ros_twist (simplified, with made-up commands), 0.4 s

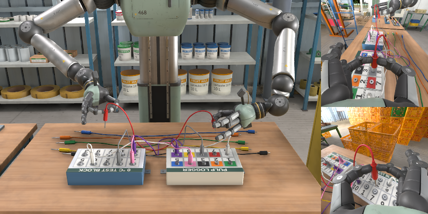R 539 -160 230, 85 46 -27, 49 -87 5, 7, tips 0 -14 128, 23 78 145, 0 11 130, -23 77 145. L 520 212 182, 10 -97 -23, -99 -9 -4, 6, tips 0 13 129, 23 -78 145, 0 -11 132, -23 -79 145. Base. Camera 1563 67 671, -92 -3 -38, -3 100 -2

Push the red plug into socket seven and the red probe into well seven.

right_twist: {linear: {x: 0.023, y: 0.011, z: -0.150}, angular: {x: 0.17, y: -0.09, z: -0.09}}
right_gripper: {position: 0.000}
right_thumb: {thumb_x: 0.000, thumb_y: 0.000, thumb_z: 0.000}
right_index: {index_x: 0.000, index_y: 0.000, index_z: 0.000}
right_middle: {middle_x: 0.000, middle_y: 0.000, middle_z: 0.000}
right_ring: {ring_x: 0.000, ring_y: 0.000, ring_z: 0.000}
left_twist: {linear: {x: 0.018, y: -0.003, z: -0.133}, angular: {x: -0.13, y: 0.01, z: 0.00}}
left_gripper: {position: 0.000}
left_thumb: {thumb_x: 0.000, thumb_y: 0.000, thumb_z: 0.000}
left_index: {index_x: 0.000, index_y: 0.000, index_z: 0.000}
left_middle: {middle_x: 0.000, middle_y: 0.000, middle_z: 0.000}
left_ring: {ring_x: 0.000, ring_y: 0.000, ring_z: 0.000}
cmd_vel: {linear: {x: 0.000, y: 0.000}, angular: {z: 0.000}}
